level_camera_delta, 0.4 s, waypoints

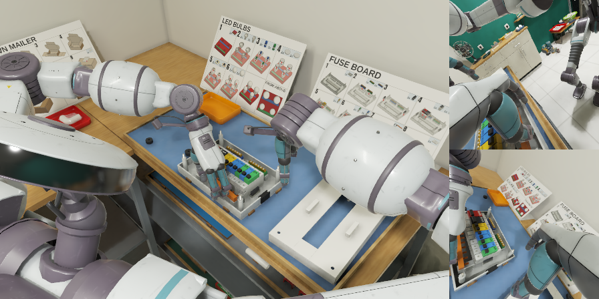R 123 663 710, 0 100 -1, 22 1 98, 60, tips 21 3 153, 21 113 155, 9 54 92. L -83 760 739, 1 100 0, -55 0 83, 56, tips 21 -20 153, 34 -96 154, 9 -96 154. Camera 824, -4 65 76, 100 6 0

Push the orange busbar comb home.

R500500500500500500501t500500500i500500500m500500500 L502500501500500500499t500500500m500500500
